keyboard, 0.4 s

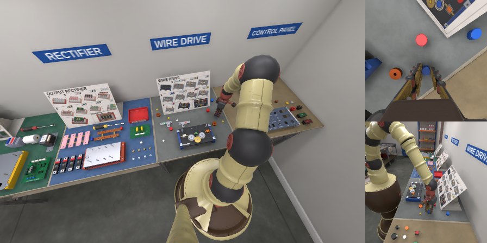R 297 852 583, 0 100 0, 46 0 89, 24. Base. Camera 1730, 0 86 51, 100 0 0

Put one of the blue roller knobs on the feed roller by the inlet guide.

> a1 r6 s1 x9
